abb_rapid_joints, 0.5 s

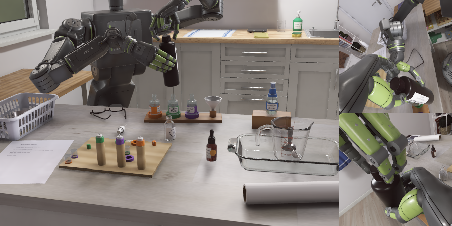R joints 57 39 -51 129 43 -61 106, 455 10 216, 7 87 -49, 100 -9 -2, 48, tips 15 16 124, 20 79 125, 3 80 125, -13 77 122, -28 76 109. L joints 104 19 -74 71 126 -91 -48, 455 1 304, 0 1 -100, 35 94 1, 46, tips 15 -16 124, 24 -77 125, 6 -78 125, -10 -40 66, -22 -39 59. Torso joints 420. Base. Camera 1732 -747 512, -81 48 -32, 52 86 -3
T_ROB_R: MoveAbsJ [57.0,39.4,-51.4,128.8,43.4,-60.6,106.1], vmax, fine, tool0;
T_ROB_R: g_MoveTo 48.4;
T_ROB_R: Set_thumb [15.1,15.8,124.1];
T_ROB_R: Set_index [20.5,78.7,125.4];
T_ROB_R: Set_middle [3.3,79.6,125.2];
T_ROB_R: Set_ring [-12.6,76.7,122.2];
T_ROB_R: Set_little [-27.7,76.1,109.3];
T_ROB_L: MoveAbsJ [104.4,18.6,-73.8,70.9,126.0,-90.6,-48.1], vmax, fine, tool0;
T_ROB_L: g_MoveTo 46.1;
T_ROB_L: Set_thumb [15.4,-16.3,123.9];
T_ROB_L: Set_index [23.9,-77.1,125.3];
T_ROB_L: Set_middle [5.9,-77.8,124.9];
T_ROB_L: Set_ring [-9.9,-40.2,66.3];
T_ROB_L: Set_little [-21.6,-39.2,59.4];
Set_torso [420.2];
Set_base [0.0,0.0,0.0];

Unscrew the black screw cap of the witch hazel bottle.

T_ROB_R: MoveAbsJ [57.0,39.4,-51.4,128.8,43.3,-60.7,106.2], vmax, fine, tool0;
T_ROB_R: g_MoveTo 33.7;
T_ROB_R: Set_thumb [17.1,63.6,105.2];
T_ROB_R: Set_index [19.8,52.7,118.5];
T_ROB_R: Set_middle [4.4,64.5,121.2];
T_ROB_R: Set_ring [-11.3,68.8,121.2];
T_ROB_R: Set_little [-27.6,76.0,109.4];
T_ROB_L: MoveAbsJ [104.5,18.4,-73.8,70.8,125.8,-90.3,-47.5], vmax, fine, tool0;
T_ROB_L: g_MoveTo 32.9;
T_ROB_L: Set_thumb [15.5,-22.3,123.9];
T_ROB_L: Set_index [23.9,-67.9,125.3];
T_ROB_L: Set_middle [5.9,-70.4,124.8];
T_ROB_L: Set_ring [-10.0,-40.1,65.8];
T_ROB_L: Set_little [-21.5,-39.3,59.1];
Set_base [0.0,-0.3,0.0];
